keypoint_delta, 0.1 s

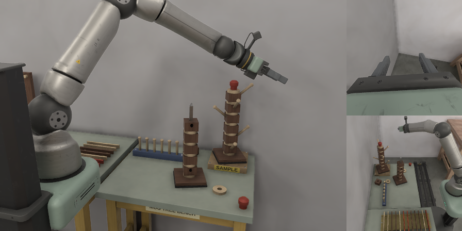R 364 213 1030, 89 46 -4, 0 -9 -100, 72. Base. Camera 1391, 0 32 95, 100 -1 0

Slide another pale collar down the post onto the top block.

R497501531497513488486513488 B500500500
